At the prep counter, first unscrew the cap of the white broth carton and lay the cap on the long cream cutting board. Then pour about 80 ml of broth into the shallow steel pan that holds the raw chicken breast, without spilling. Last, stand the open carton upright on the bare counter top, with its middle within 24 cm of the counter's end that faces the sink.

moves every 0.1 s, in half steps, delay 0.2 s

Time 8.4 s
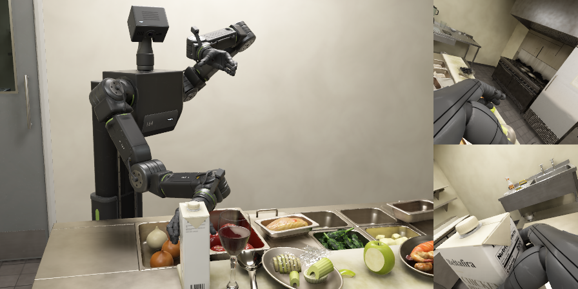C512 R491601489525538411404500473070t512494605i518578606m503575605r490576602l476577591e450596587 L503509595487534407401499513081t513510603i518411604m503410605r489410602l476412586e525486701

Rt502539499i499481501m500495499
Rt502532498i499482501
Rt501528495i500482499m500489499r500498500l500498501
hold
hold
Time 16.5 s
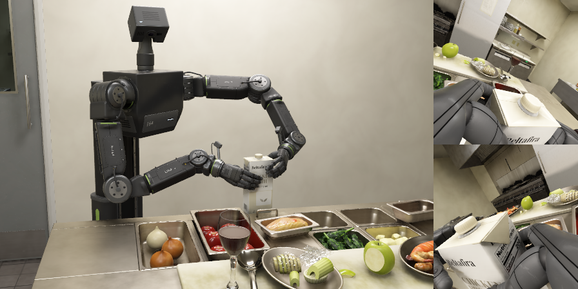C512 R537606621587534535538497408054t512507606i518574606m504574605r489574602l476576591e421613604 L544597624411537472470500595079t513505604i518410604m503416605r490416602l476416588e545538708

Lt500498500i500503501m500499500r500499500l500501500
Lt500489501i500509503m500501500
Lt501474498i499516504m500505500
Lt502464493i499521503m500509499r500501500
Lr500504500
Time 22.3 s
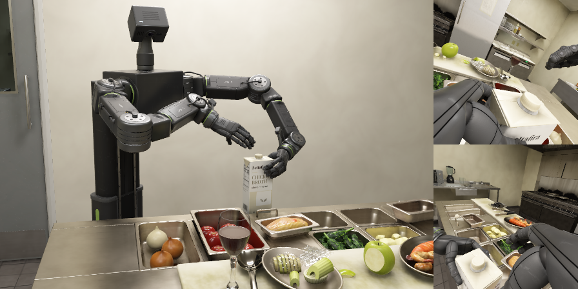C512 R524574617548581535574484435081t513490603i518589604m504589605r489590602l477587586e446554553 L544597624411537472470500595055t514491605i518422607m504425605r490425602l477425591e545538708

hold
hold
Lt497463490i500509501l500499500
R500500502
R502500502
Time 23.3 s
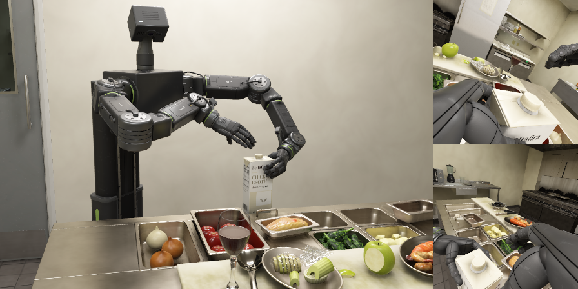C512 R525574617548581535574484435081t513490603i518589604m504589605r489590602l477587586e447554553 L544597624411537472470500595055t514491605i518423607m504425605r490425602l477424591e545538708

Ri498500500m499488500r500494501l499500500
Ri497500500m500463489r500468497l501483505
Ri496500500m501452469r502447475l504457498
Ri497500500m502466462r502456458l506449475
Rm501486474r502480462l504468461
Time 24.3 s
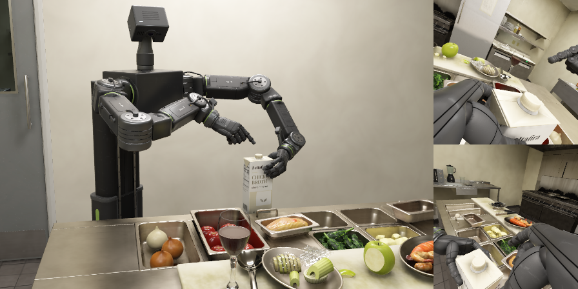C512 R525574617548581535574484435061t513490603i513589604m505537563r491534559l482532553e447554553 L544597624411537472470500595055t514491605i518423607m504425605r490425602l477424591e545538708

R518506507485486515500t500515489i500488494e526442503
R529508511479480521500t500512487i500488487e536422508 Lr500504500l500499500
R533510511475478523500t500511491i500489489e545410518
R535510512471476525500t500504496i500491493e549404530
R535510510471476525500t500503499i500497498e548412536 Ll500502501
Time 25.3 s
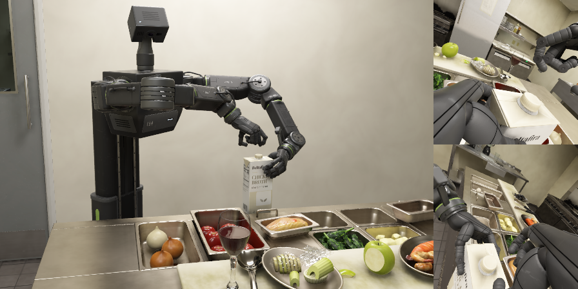C512 R537580620512599511593493465022t513515590i514564591m505537562r491534555l482532550e464528564 L544597624411537472470500595055t514491605i518423607m504425605r490425603l476424591e545538708

R518520507485486515500t500499500i500501500m500500501r501500500l500501500
R510524504488492509500i499505502r500500501l500500501
R504524502i499506502
R500514500498498500500 Lt495464490m500513499l501501500
hold
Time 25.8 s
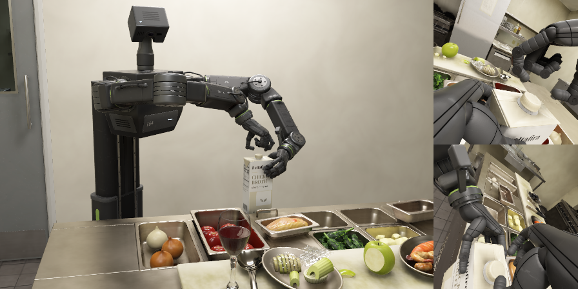C512 R541585622500600500597500475022t513515590i513564591m505537563r492534556l482533550e470527570 L544597624411537472470500595055t514491605i518423607m504425605r490425603l476424591e545538708

hold
Ll501499500
hold
R496504500
R494514498 Ll500502501
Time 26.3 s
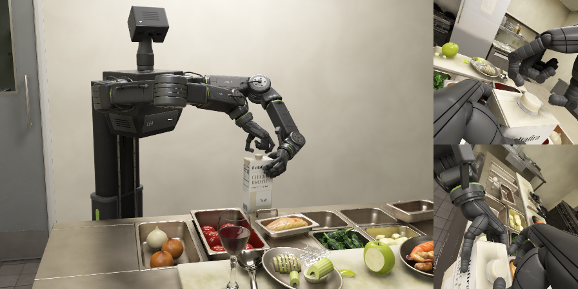C512 R541585622500600500597500475023t513515590i514564591m505537563r492534556l482532550e470528570 L544597624411537472470500595055t513491605i518423607m504425605r490425603l478423591e545538708

R494520498e502504502
R494518498e502502502
R496512498e502502502
Re500508498
hold
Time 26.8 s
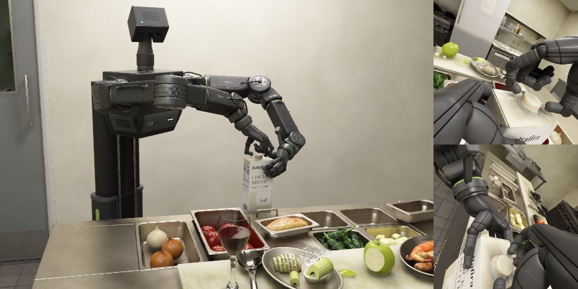C512 R540589622500600500597500475023t513515590i514564591m505537563r492534556l482532550e470528570 L544597624411537472470500595055t513491605i518423607m504425605r490425603l478424591e545538708

hold
hold
Rt501504500i501495500
hold
Ri500495500
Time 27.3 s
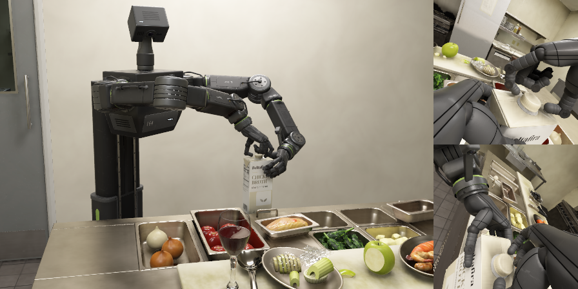C512 R540589621500600500597500475022t513515590i514563591m505537563r492534556l482532550e469529570 L544597624411537472470500595055t513491605i518423607m504425605r490425603l478424591e545538708

Rt500502500i500495500
Rt500502500i500497500
Rt500503501i500501500
Rt501503500
Rt501504500
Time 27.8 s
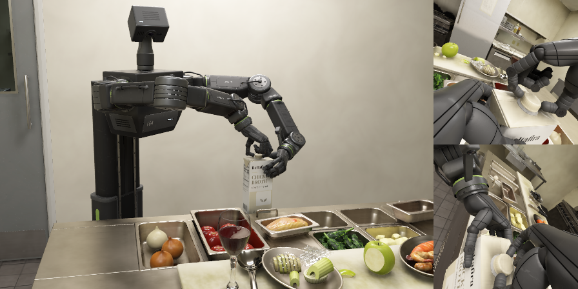C512 R540589621500600500597500475015t514520590i514558592m505537563r492534556l482532550e470529570 L544597624411537472470500595055t513491605i518423607m504425605r490425603l478424591e545538708

Rt500503499i501494498m500500499
Rt500510496i502487495m500500497r500500498l500500498 Lt496464490i500509501l499501501
Rt501514494i503484493l501500498
Rm500500497r500500497l501500498
Rt502516493i503484492m500500497l501500498
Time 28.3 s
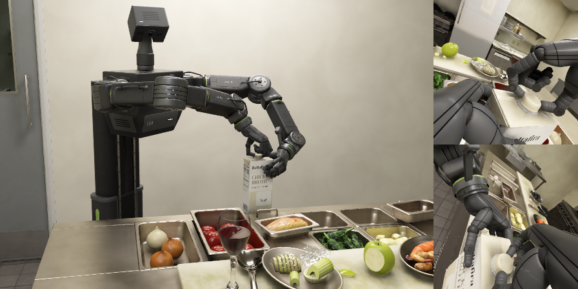C512 R540589621500600500597500475012t514522590i514557591m505537560r492533554l482533549e469529570 L544597624411537472470500595055t513491605i518423607m504425605r490425603l477424592e545538708

Ri503483492r500500498
Rt502518492i503482491m500500497r500500498l500500498
Rt502518491r500500498l500500498
Rt501520489i502480488m500500498r500500498
Rm501500498r500500498l500501498
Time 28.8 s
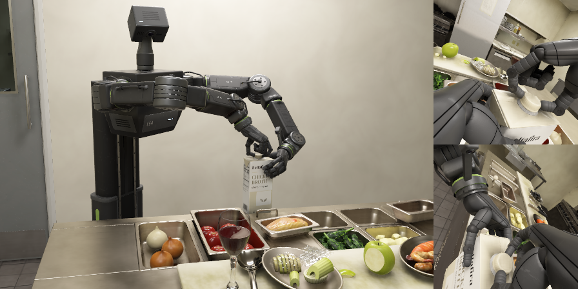C512 R540589621500600500597500475012t516523591i517557592m505537556r492533551l482533546e469529569 L544597624412537472470500595055t513492605i518424607m504426605r490425603l477424592e545538709

R498500504500490500500m501500498r500501498
R498500506500476500500
R498500506500472500500t502520489m500501499r500501499l500501499
R498500504500478500500
R498500504
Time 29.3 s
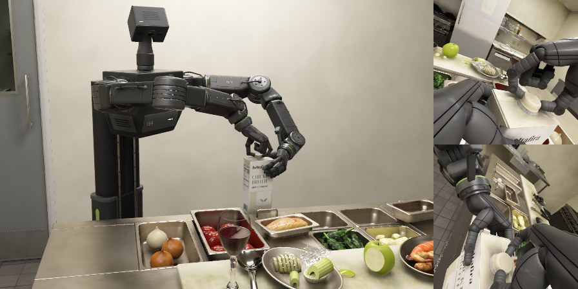C512 R540589621500600500599500484012t517523591i515557592m506537553r492534549l482534544e468529568 L544597624412537471469501595055t513492605i518424607m504426605r490425603l477425592e545538709

Rt499520489i503479488r500501499l500501499
hold
hold
R498500506500488500500
R496500508500480500500r499501499
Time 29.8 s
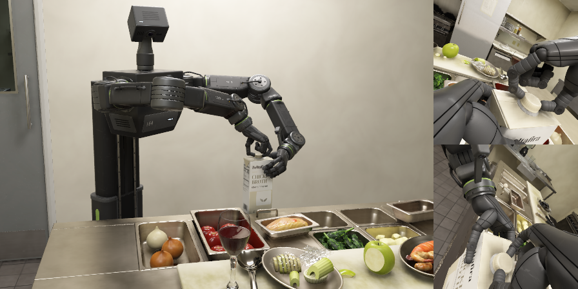C512 R540589622500600500599500489012t517523591i514557592m506538553r492535547l482535543e468530568 L544597624412537472470501595055t513492605i518424607m504426605r490426603l477425592e545538709

R496500506500482500500
hold
R496500504
hold
hold
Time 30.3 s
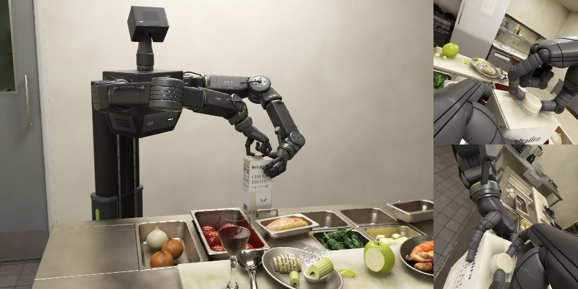C512 R540589622500600500600500497012t517523591i514557592m506538553r491536547l482535542e467530567 L544597624412537472470501595055t513493605i518425607m504426605r490426603l477425592e545538709

R494500504500484500500
R492500502500474500500e490496490
R492500502502476500500 Lt498462490m500511499r499505500l500501500
hold
hold
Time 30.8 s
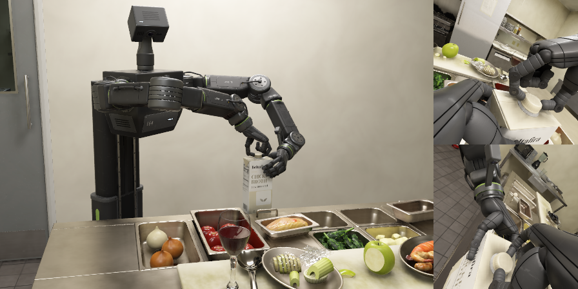C512 R540589622500600500600500506011t518524590i514558592m506538553r491536547l482535542e466529566 L544597624412537472470501595055t513493605i518425607m504427605r490426603l477425592e545538709

Rt497519490i505478487
L498504498502500500500
R494500504
hold
R494500504500494500500
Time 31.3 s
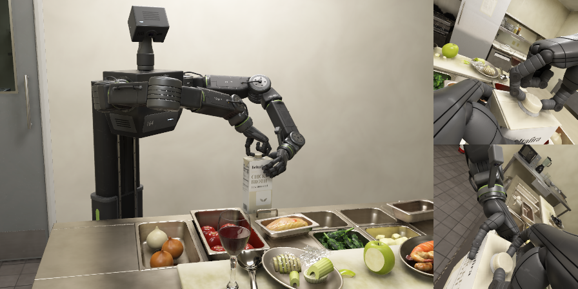C512 R540589622500600500600500508011t517524591i514558592m506538553r491536547l482535542e465529565 L544597624412537471470501595055t513493605i518425607m504427605r490426603l477425592e545538709

R494500502500484500500
R494500502500474500500
R494500502500478500500
Rt497518490i505477486
hold
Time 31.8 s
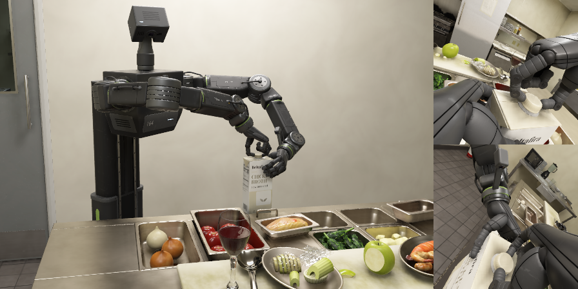C512 R540589622500600500598500518011t517524590i514558593m506538553r491536547l482535542e465529564 L544597624412537471469501595055t513493605i518425607m504427605r490426603l477425592e545538709

hold
R494500500500484500500
R494500498500474500500
R494500498500476500500
hold
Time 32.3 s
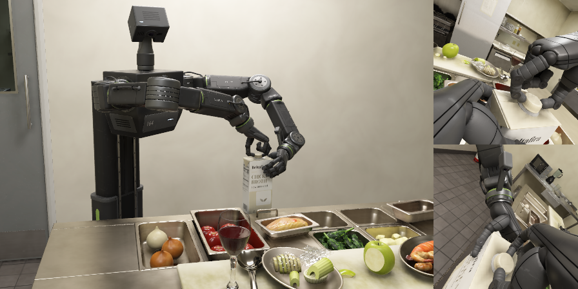C512 R540589622500600500597500525011t518524590i514558593m506538553r491536547l482535542e464530564 L544597624412537471469501595055t514493605i518425607m504426605r490426603l477425592e545538709

hold
Rt495518490i505477485 Lr501504500
hold
R494500502500494500500
R496500500500484500500
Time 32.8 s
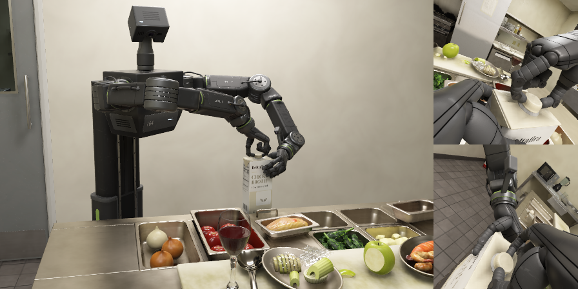C512 R540589622500600500595500530011t518524590i514558593m506538553r491536547l482535542e464530563 L544597624412537471469501595055t514493605i518425607m504426605r490426603l477425592e545538709

R496500498500474500500
R496500498502476500500
Rt494518490i505477484
hold
hold
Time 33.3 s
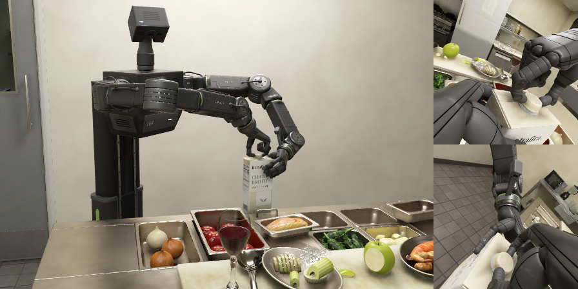C512 R540589621500600500591500540011t519524590i514558593m506538553r491536547l482535542e463531563 L544597624412537471469500595055t514493605i518425607m504426605r490426603l477425592e545538709

hold
R494500500498484500500
R496500498498474500500t493518490e500502500
R496500498500476500500
hold
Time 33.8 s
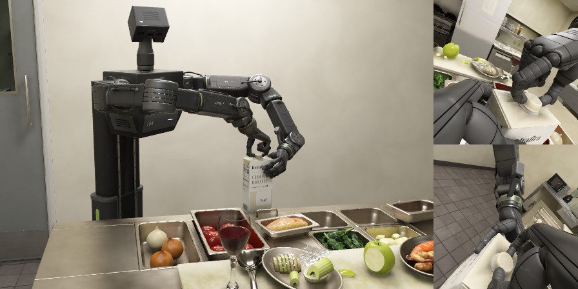C512 R540589621500600500589500546011t518524590i514558593m506538553r491536547l482535542e463531563 L544597624412537471469500595055t514492605i518425607m504426605r490426603l477425592e545538709

hold
hold
hold
R496500498500484500500
R498500496500474500500
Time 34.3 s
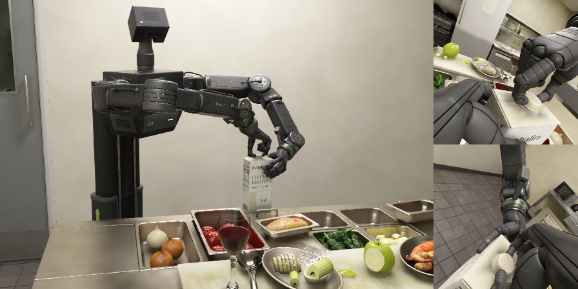C512 R540589621500600500586500551011t514524591i514558593m506538553r491536547l482535542e463531563 L544597624412537471469500595055t514492605i518424607m504426605r490426603l477425592e545538709

R498500494500476500500
hold
hold
hold
Rt502518492
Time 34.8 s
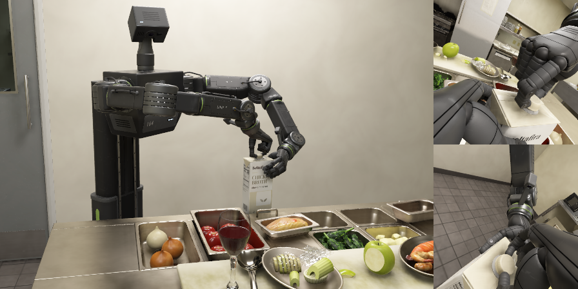C512 R540589621500600501579500561011t510524590i515558592m506538553r491536547l482535542e463533563 L544597624412537472469500595055t514491605i518423607m504425606r490426603l477425592e545538708

R496500496498496500500t502517492i503478485
R498500498498478500500t502516493i503480487
R500498502498456500500t502515494i502481488
R500498502500440500500t502514494i502482489
R500498500502434500500
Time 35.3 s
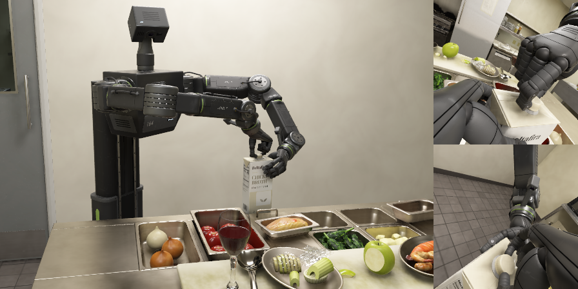C512 R540589622500600499571501570012t510523590i516557592m506538553r491536547l482535542e464535563 L544597624412537472469500595055t514492605i518423607m504425606r490426603l477425592e545538709

R498498502502432500500t503514494i500484490e527534527
R498498500502432500500 Lt495464490m500513499
R498498502500432498500
R498498500500432498500t503514495
R498498500500432500500e540494550
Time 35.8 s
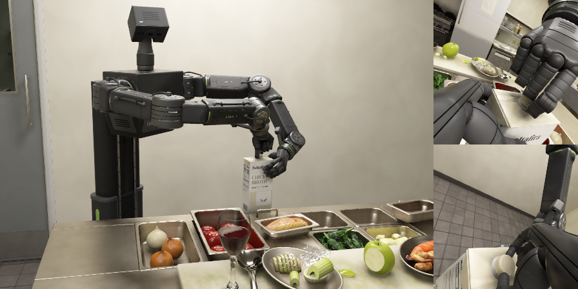C512 R540589622500600500527500596012t511523590i514557592m506538553r491536547l482535542e469543569 L544597624412537472470500595055t514492605i518424607m504425606r490426603l477425592e545538709

R498498500500436500500e540480552
R498496500500456500500
hold
hold
hold
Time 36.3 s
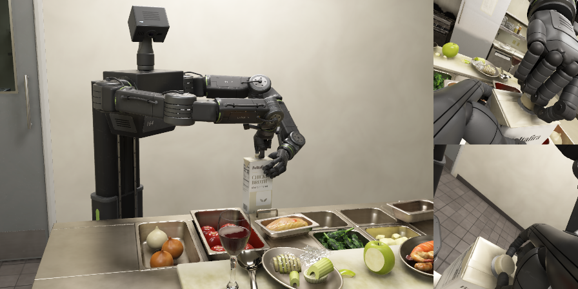C512 R541589622500600500487500599012t512522590i514557592m506538553r491536547l482535542e476541577 L544597624412537472470500595055t514492605i518424607m504425606r490426603l477425592e545538708

hold
Rt501507498i501492496
Rt500500499i500499500
R496498500t500499500i500501500
Rt500498500i500502500
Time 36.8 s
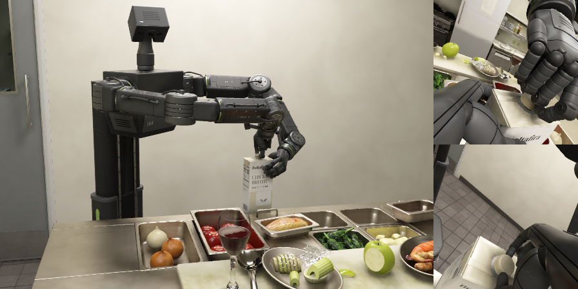C512 R541589622500600500487500599013t512522591i514557592m506538553r491536547l482535542e476541578 L544597624412537472470500595055t514492605i518424607m504425606r490426603l477425592e545538709

Rt499498500i500502500
Rt499497500i500502499
Rt500492500i499507499m500499503r500499503l500499503
Rt501494500m500500505l500499502
Rm500500505r500499505l501498505
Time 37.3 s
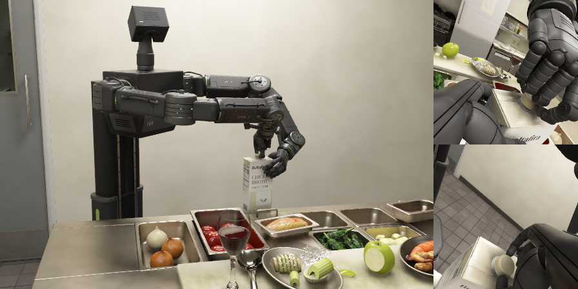C512 R540589622500600500487500599020t511517591i514562591m506538554r491536547l482535543e476541577 L544597624412537472470500595055t514492605i518424607m504426606r490426603l477425592e545538708

Rt501499500i500501500m500500505l500499502
Rm500499504l501498503
Rt501500500r500500502l501499502
R498500500500520500500m499500502e491488486 Ll501501500
R498500498500554500500r500500502l500500501
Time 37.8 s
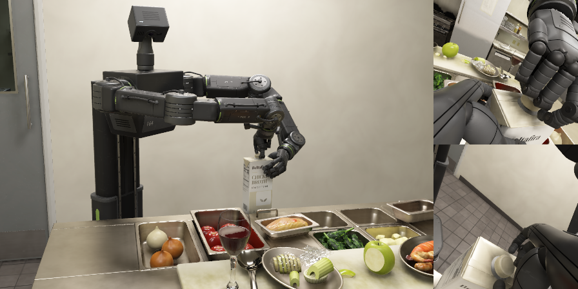C512 R540589622500600500487500599026t513513591i513566591m506537561r491534553l482532548e476541577 L544597624412537472470500595055t514492605i518424607m504426606r490426603l477425592e545538708

R498500498500586500500l500500501
R496498496500602498500e449460440
R496498498502606498500r500500501
R496496500502608498500l500501501e465414476
R496498502502604498500r500499501
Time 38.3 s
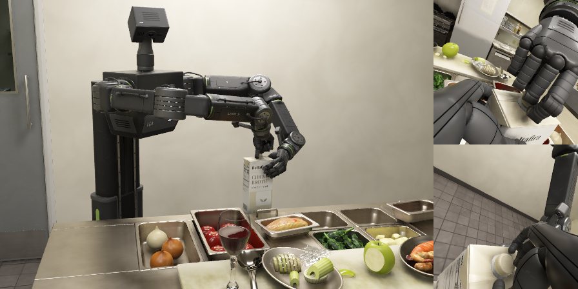C512 R541589621500600499545502589026t513513591i513566591m505537562r491534555l482532549e468533567 L544597624412537472470500595055t514492605i518424607m504426606r490426603l478425592e545538708

R496496500502600498500e496374534
R494498500502596500500e506398546
R494498500502598500500e512446536
R496500500502604498500e517500519
R500496500500608496500
